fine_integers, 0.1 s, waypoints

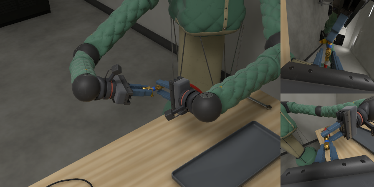R 806 -375 987, -27 91 -32, 96 29 1, 15. L 792 -328 987, -79 -59 -18, -17 -7 98, 27. Camera 1721 -398 1663, -80 0 -60, 4 100 -5
80594,-37525,98736,-11880,-16067,-8627,1527,79249,-32828,98732,15817,-8431,-6421,2702

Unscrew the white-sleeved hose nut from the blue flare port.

80504,-37524,98853,-11903,-16063,-8666,8,79223,-32919,98839,18988,-11559,-3544,2703
